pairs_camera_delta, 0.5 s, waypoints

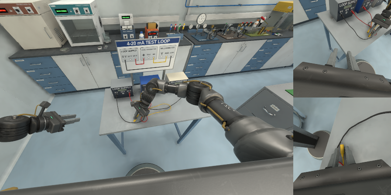R -76 153 706, -43 80 43, -60 -60 52, 21. L -396 115 543, 40 2 91, 82 43 -37, 30. Head -5 49. Camera 658, 0 -65 -76

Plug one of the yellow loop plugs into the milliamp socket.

R: position x=-2 y=+6 z=+4 rotation rx=+0.1 ry=+0.0 rz=+0.1 grip=-21 | L: position x=+0 y=+0 z=+0 rotation rx=+0.0 ry=-0.1 rz=-0.1 | head pan=+0.1 tilt=+0.0
